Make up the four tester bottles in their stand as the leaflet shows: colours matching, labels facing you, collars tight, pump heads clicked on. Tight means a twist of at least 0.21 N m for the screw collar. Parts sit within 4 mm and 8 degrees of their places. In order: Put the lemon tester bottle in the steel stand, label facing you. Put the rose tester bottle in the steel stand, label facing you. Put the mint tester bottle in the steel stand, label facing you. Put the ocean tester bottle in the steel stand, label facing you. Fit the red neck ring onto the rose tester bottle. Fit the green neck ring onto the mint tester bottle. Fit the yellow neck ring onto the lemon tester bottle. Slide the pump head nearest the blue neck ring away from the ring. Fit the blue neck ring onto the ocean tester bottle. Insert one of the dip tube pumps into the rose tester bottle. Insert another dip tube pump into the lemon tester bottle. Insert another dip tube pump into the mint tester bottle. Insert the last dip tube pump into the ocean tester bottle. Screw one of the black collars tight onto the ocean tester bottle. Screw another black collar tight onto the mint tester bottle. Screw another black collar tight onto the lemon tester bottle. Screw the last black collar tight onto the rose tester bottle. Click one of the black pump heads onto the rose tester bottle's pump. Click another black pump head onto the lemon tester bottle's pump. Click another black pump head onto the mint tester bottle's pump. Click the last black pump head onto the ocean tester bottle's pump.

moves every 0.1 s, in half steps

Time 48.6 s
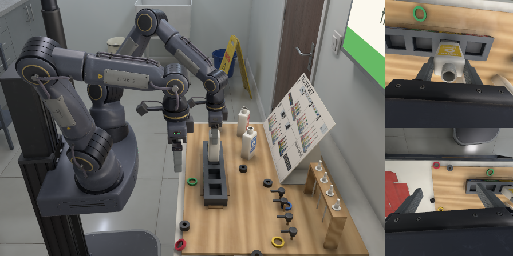C533 R486653453500600500491500600110e409581448 L517691532501600500501500600055e460593570

L497498505
hold
hold
hold
L498504500
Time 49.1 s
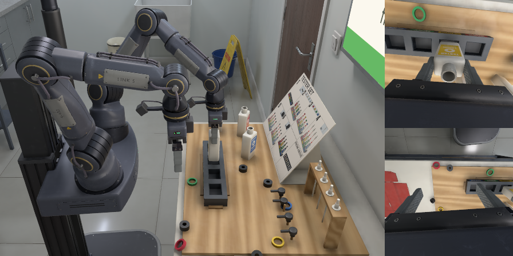C533 R486653453500600500491500600110e409581448 L516691533501600500501500600055e460593570

L498510500
L498520502
L498526502
L498530502498500500500
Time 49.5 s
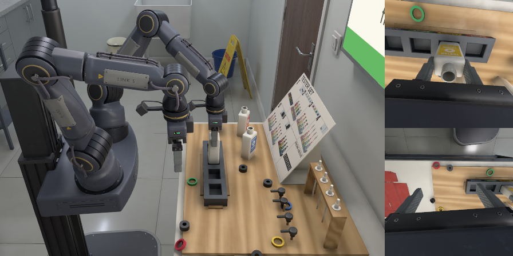C533 R486653453500600500491500600110e409581448 L517695533501600500501500600055e461594570

L498530502
L498522500
L498512500
hold
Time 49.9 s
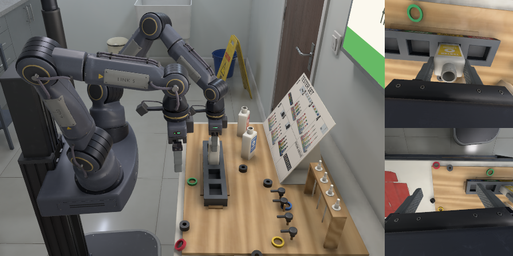C533 R486653453500600500491500600110e409581448 L517700533500600499501501600055e463596569

hold
hold
L498498502500500500512
hold
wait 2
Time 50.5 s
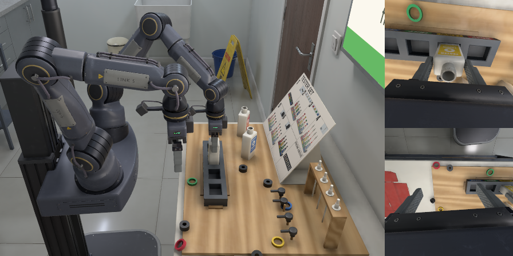C533 R486653453500600500491500600110e409581448 L517700533500600499501501600067e464596569

hold
hold
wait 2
L496476501
L498450502500496500500
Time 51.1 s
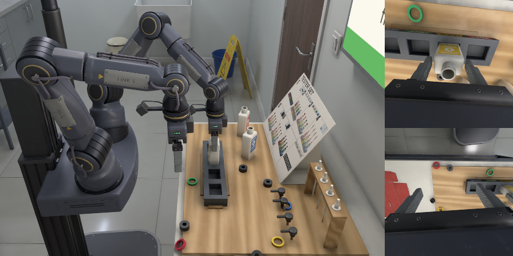C533 R486653453500600500491500600110e409581448 L517697533500600499501501600067e463595569

L507426513500482500500
L515420530500466500487
L530432553500456500500
L542452573500452500500
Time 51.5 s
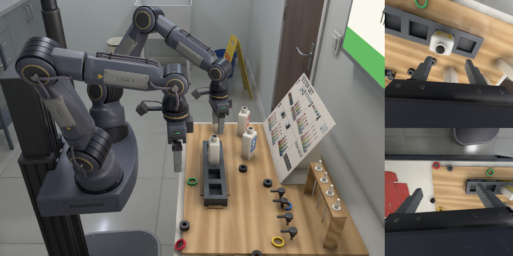C533 R486653453500600500491500600110e409581448 L521682541500600500475501597066e458591573

L549480584500454500500
L550496587500454500500
L550506589502454500500
L551510585502454500500
